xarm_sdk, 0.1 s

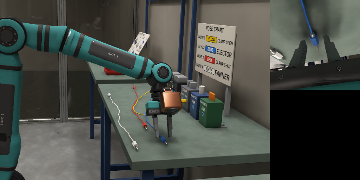R 650 79 26, 13 -40 -91, 95 32 0, 38. Camera 681 -1098 463, -12 97 -23, 99 12 3
arm.set_servo_cartesian([650.0, 78.5, 26.0, -180.0, 24.7, 108.9])
arm.set_gripper_position(290)

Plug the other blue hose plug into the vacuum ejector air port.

arm.set_servo_cartesian([650.7, 74.5, 16.8, -180.2, 24.8, 108.8])
arm.set_gripper_position(229)
